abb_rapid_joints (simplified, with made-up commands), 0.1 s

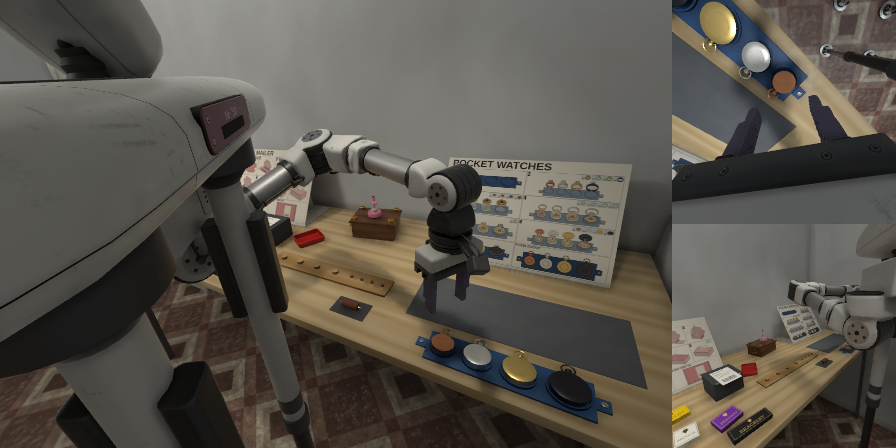R joints 47 108 90 104 73 86 10, 155 -483 137, 0 0 -100, -35 94 0, 60. Torso joints 584. Base. Camera -292 -298 548, 89 1 -45, -5 -99 -11
MoveAbsJ [46.8,107.6,89.6,103.6,72.7,86.5,9.6], v10, fine, tool0;
g_MoveTo 59.7;
Set_torso [583.9];
Set_base [0.0,0.0,0.0];

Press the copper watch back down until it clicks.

MoveAbsJ [46.9,107.9,89.2,103.4,72.3,86.9,9.7], v50, fine, tool0;
Set_base [-0.1,-0.2,0.0];
